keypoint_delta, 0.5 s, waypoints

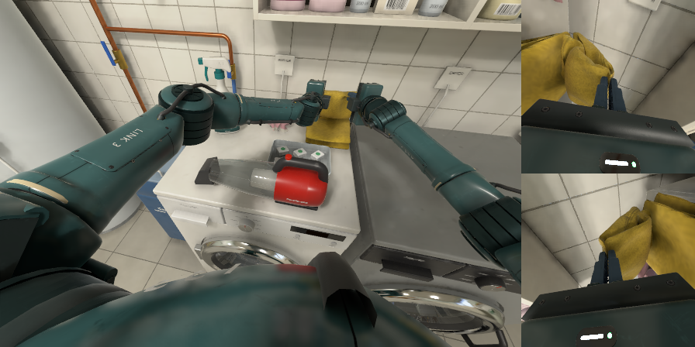R 301 305 626, -2 24 97, -1 97 -24, 4. L 199 305 648, 40 20 90, 2 -98 21, 5. Base. Head 18 47. Camera 467, 0 74 68, 100 0 0

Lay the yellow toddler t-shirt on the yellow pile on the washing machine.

R497507485499519496499510496 L497506485499520498498510497 B500500500
